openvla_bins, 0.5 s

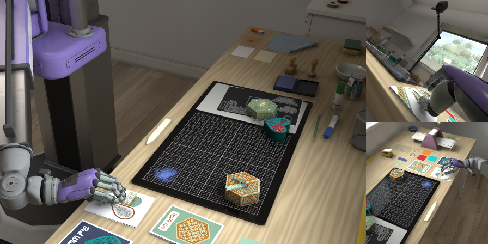R -162 177 1083, 75 51 43, 65 -67 -36, 22, tips 15 31 121, 21 67 123, 4 68 123, -12 68 120, -28 70 108. Camera 777, 2 -83 -55

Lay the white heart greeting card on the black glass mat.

95 119 141 128 128 128 82 128 125 129 128 128 128 128 128 128 128 128 128 128 128 128
